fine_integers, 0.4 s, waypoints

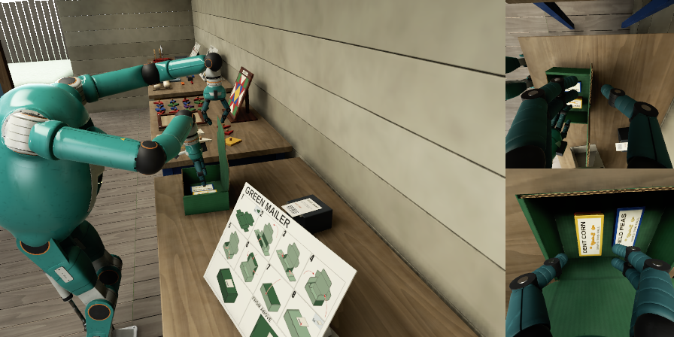R 499 -32 887, 18 0 -98, 0 100 1, 65, tips 0 -42 145, 12 40 147, -12 41 147. L 586 174 1042, -3 2 -100, 100 -1 -3, 34, tips 0 26 145, 12 -25 147, -12 -25 147. Base. Camera 450 -1298 1500, 17 89 -42, 98 -20 -3
49923,-3235,88748,65,29656,72,6511,0,-4170,14517,1152,4043,14660,-1152,4059,14661,58617,17363,104170,-22156,-21849,136,3371,0,2569,14523,1152,-2537,14679,-1151,-2487,14658,0,0,0

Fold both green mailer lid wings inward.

49299,-7276,96633,-6388,29418,88,4087,0,-2511,14321,1151,2747,14562,-1152,2762,14563,58618,17349,104139,-22156,-21846,139,3375,0,2584,14488,1152,-2490,14669,-1152,-2476,14609,5,-13,0
